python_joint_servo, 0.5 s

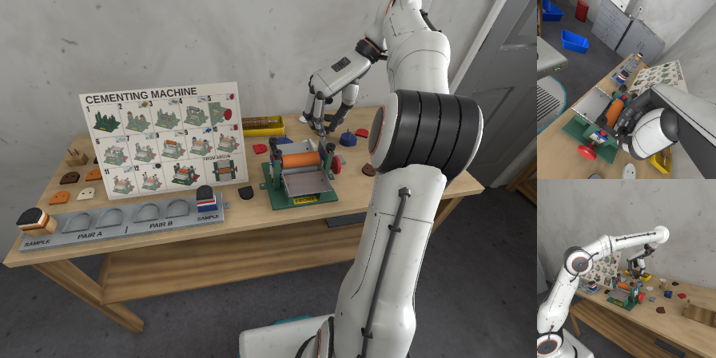R joints 25 27 64 -16 134 -164, 584 -120 182, 1 0 -100, -8 100 0, 12, tips 20 48 176, 35 82 178, 8 81 178, -14 61 79, -31 60 72. Torso joints 320. Base. Head -10 46. Camera 22 142 588, 69 -12 -72, -17 -99 0
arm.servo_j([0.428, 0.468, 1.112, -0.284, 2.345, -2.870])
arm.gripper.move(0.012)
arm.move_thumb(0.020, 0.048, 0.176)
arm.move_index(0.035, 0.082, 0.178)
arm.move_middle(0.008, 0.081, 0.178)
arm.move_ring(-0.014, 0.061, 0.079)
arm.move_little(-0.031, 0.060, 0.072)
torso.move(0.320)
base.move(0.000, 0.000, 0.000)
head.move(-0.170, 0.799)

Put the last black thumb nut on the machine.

arm.servo_j([0.425, 0.488, 1.102, -0.304, 2.370, -2.902])
arm.gripper.move(0.000)
arm.move_thumb(0.027, 0.078, 0.165)
arm.move_index(0.030, 0.064, 0.170)
arm.move_middle(0.008, 0.068, 0.172)
arm.move_ring(-0.014, 0.062, 0.079)
base.move(0.000, 0.000, 0.001)
head.move(-0.167, 0.799)
